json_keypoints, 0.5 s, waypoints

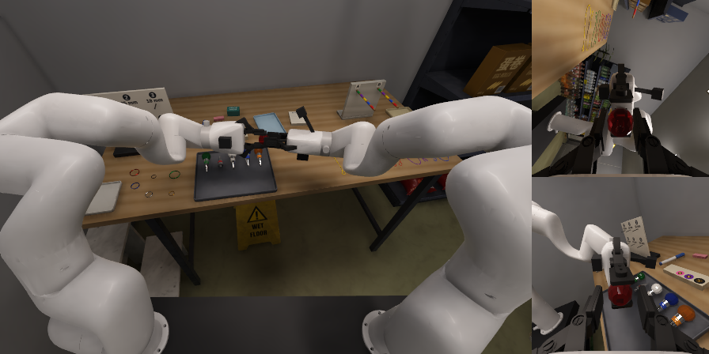R 545 -25 180, 17 98 -3, 92 -17 -34, 47. L 552 19 177, -4 -100 -2, 34 -3 94, 33. Camera -24 0 644, 66 0 -75, -1 -100 0
{"right": {"points": [524.3, -143.4, 183.8, 514.1, -19.5, 191.3, 576.1, -31.2, 168.5]}, "left": {"points": [557.0, 139.1, 179.5, 561.5, 18.5, 202.2, 543.3, 20.0, 152.5]}}

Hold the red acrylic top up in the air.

{"right": {"points": [525.3, -132.4, 183.1, 515.3, -8.4, 190.6, 577.1, -20.2, 167.3]}, "left": {"points": [557.9, 139.4, 180.1, 556.7, 19.2, 187.4, 549.8, 19.8, 168.6]}}
